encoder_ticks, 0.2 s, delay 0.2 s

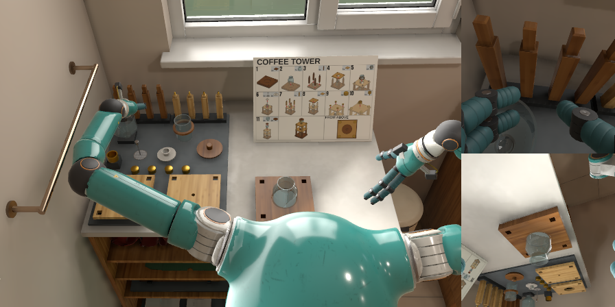R joints 58 95 7 139 -55 77 84, 328 -171 1037, 14 53 -84, -97 25 -1, 126, tips 0 -75 146, 12 74 147, -12 74 147. L joints 89 104 -75 80 -80 27 -79, 645 602 954, 78 9 -62, 15 -99 5, 32, tips 0 25 145, 12 -24 147, -12 -24 147. Torso joints 388. Base. Camera -471 95 1971, 67 10 -74, 11 -99 -4
2705,3126,2132,3625,1425,2920,3006,126,0,-75,146,12,74,147,-12,74,147,3057,3227,1191,2957,1138,2361,1152,32,0,25,145,12,-24,147,-12,-24,147,388,0,0,2048

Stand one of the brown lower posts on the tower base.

2701,3125,2135,3625,1425,2921,3005,126,0,-75,146,12,74,147,-12,74,147,2916,3158,1286,2776,1478,2223,747,32,0,25,145,12,-24,147,-12,-24,146,388,0,0,2048
